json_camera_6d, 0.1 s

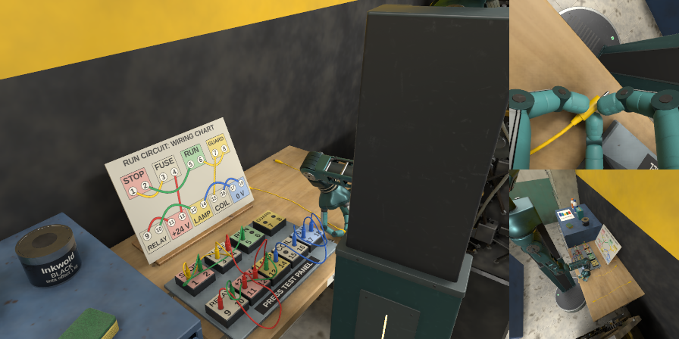R 272 192 1160, 33 94 7, -44 22 -87, 11, tips 0 -15 136, 11 6 135, -12 7 136. Base. Camera 757, -4 -87 -48
{"arm": {"position": [0.272, 0.192, 1.160], "rotation": [0.835, -0.258, -0.485, -0.438, 0.220, -0.872], "gripper": 0.011, "thumb": [0.000, -0.015, 0.136], "index": [0.011, 0.006, 0.135], "middle": [-0.012, 0.007, 0.136]}, "base": [0.000, 0.000, 0.000]}

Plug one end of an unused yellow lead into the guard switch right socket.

{"arm": {"position": [0.272, 0.178, 1.152], "rotation": [0.835, -0.259, -0.485, -0.438, 0.219, -0.872], "gripper": 0.007, "thumb": [0.000, -0.013, 0.135], "index": [0.010, 0.005, 0.135], "middle": [-0.009, 0.005, 0.134]}, "base": [0.000, 0.000, 0.000]}
